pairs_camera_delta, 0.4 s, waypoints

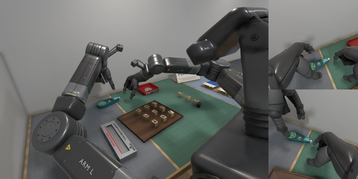R -34 24 760, -34 92 21, -52 -37 77, 35, tips 15 12 124, 15 81 125, 6 44 74, -10 40 66, -22 39 59. L -128 -27 721, 27 77 58, 56 36 -75, 80, tips 15 0 124, 24 -94 125, 7 -94 125, -10 -40 66, -22 -39 59. Base. Camera 418, -2 -90 -44

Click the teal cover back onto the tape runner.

done
